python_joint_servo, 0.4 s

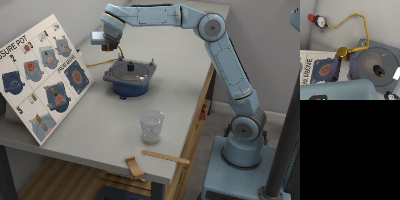R joints 13 25 39 71 -81 102 -124, 620 10 146, 31 -48 -82, -88 -48 -5, 21. Torso joints 256. Camera 132 1173 732, 22 -81 -55, -96 -29 3
arm.servo_j([0.220, 0.440, 0.680, 1.235, -1.417, 1.773, -2.157])
arm.gripper.move(0.021)
torso.move(0.256)

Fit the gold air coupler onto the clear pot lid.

arm.servo_j([0.490, 0.190, 0.843, 1.659, -1.244, 1.135, -2.045])
arm.gripper.move(0.000)
